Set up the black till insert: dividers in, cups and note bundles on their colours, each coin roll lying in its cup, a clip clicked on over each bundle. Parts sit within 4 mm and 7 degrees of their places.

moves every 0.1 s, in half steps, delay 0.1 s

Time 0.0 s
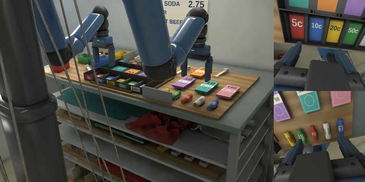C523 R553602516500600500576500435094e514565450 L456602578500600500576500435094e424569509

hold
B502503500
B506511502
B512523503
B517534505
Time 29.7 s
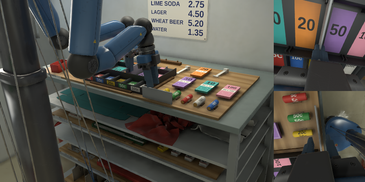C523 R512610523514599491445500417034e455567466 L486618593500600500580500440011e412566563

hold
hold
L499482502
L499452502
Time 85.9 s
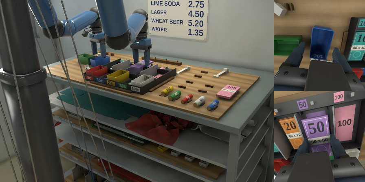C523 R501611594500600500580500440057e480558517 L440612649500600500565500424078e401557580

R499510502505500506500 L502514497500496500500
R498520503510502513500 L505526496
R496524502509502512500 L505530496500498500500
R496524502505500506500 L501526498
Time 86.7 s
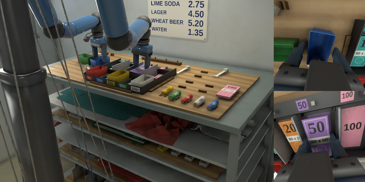C523 R500619595492600506579510440057e481558515 L441619649500600500567500426078e401557580

R505506496502500501500
R506502495
hold
hold
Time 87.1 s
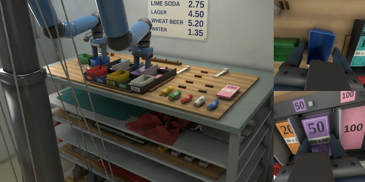C523 R500620594491599506580511440057e481558515 L441619649500600500567500426078e401557579

R501500498498500499500
R502502497496500495500
R502506497495500494500
R502508497493500492500
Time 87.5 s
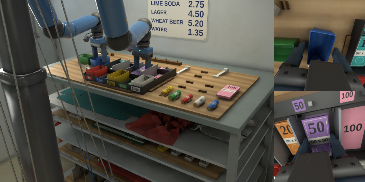C523 R500620594493600505580508440057e481558515 L441619649500600500567500426078e401557580

R501510498495500494500
R500510500495500494500
R499508502496500495500
R499506502498500496500
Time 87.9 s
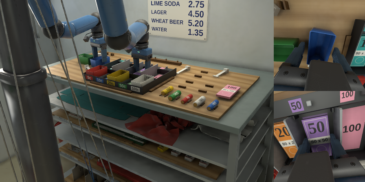C523 R501623594499600500580501440057e480558517 L441619649500600500567500426078e401557579

R500508500
R500508500
R501508498
hold
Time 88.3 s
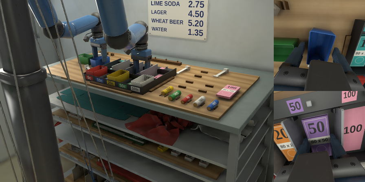C523 R501625594500600499580499440057e480557518 L441619649500600500567500426078e401557579

R498502499500500500510
R498502499500500500503
R498500499
R498498499
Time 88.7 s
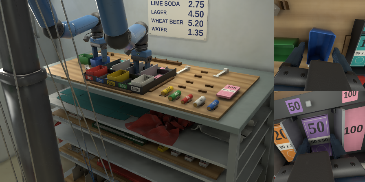C523 R501625594500600500580500440057e480557518 L441618649500600500567500426078e401557579

R500494500
R500490500
R500486500
R500484500
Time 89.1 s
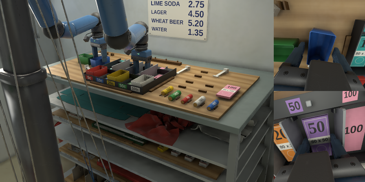C523 R501625594500600499580500440059e480558517 L441619649500600500567500426078e401558580

R500486500
R500488500
R500488500
hold
